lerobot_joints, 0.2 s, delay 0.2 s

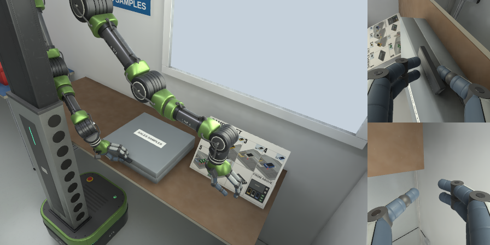R joints 95 47 41 -1 -93 -10, 33 -932 260, 5 -57 -82, 7 -82 57, 30, tips 0 -24 146, 12 23 147, -12 23 147. L joints -105 20 44 -23 -50 54, 50 -365 77, 43 -78 -45, -16 42 -89, 24, tips 0 21 145, 12 -21 147, -12 -20 147. Torso joints 823. Base. Camera -578 -1057 982, 70 40 -59, 55 -83 9
{"right_j1.pos": 94.7, "right_j2.pos": 47.0, "right_j3.pos": 40.8, "right_j4.pos": -1.0, "right_j5.pos": -92.8, "right_j6.pos": -9.7, "right_grip.pos": 24, "right_thumb_x.pos": 0.0, "right_thumb_y.pos": -23.8, "right_thumb_z.pos": 145.7, "right_index_x.pos": 11.5, "right_index_y.pos": 22.7, "right_index_z.pos": 147.1, "right_middle_x.pos": -11.5, "right_middle_y.pos": 23.3, "right_middle_z.pos": 146.7, "left_j1.pos": -104.7, "left_j2.pos": 19.6, "left_j3.pos": 44.3, "left_j4.pos": -23.3, "left_j5.pos": -50.3, "left_j6.pos": 53.9, "left_grip.pos": 19, "left_thumb_x.pos": 0.0, "left_thumb_y.pos": 20.6, "left_thumb_z.pos": 145.0, "left_index_x.pos": 11.5, "left_index_y.pos": -20.7, "left_index_z.pos": 146.7, "left_middle_x.pos": -11.5, "left_middle_y.pos": -20.4, "left_middle_z.pos": 146.9, "t1.pos": 822.9, "forward.pos": 0.0, "left.pos": 0.0, "turn_left.pos": 0.0}

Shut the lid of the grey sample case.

{"right_j1.pos": 94.7, "right_j2.pos": 47.1, "right_j3.pos": 40.7, "right_j4.pos": -1.0, "right_j5.pos": -92.8, "right_j6.pos": -9.7, "right_grip.pos": 24, "right_thumb_x.pos": 0.0, "right_thumb_y.pos": -23.9, "right_thumb_z.pos": 145.6, "right_index_x.pos": 11.5, "right_index_y.pos": 22.0, "right_index_z.pos": 147.1, "right_middle_x.pos": -11.5, "right_middle_y.pos": 23.4, "right_middle_z.pos": 146.7, "left_j1.pos": -104.7, "left_j2.pos": 20.6, "left_j3.pos": 41.8, "left_j4.pos": -24.3, "left_j5.pos": -49.2, "left_j6.pos": 55.0, "left_grip.pos": 20, "left_thumb_x.pos": 0.0, "left_thumb_y.pos": 21.6, "left_thumb_z.pos": 146.0, "left_index_x.pos": 11.5, "left_index_y.pos": -20.9, "left_index_z.pos": 146.6, "left_middle_x.pos": -11.5, "left_middle_y.pos": -20.1, "left_middle_z.pos": 146.1, "t1.pos": 822.8, "forward.pos": 0.0, "left.pos": 0.1, "turn_left.pos": 0.0}
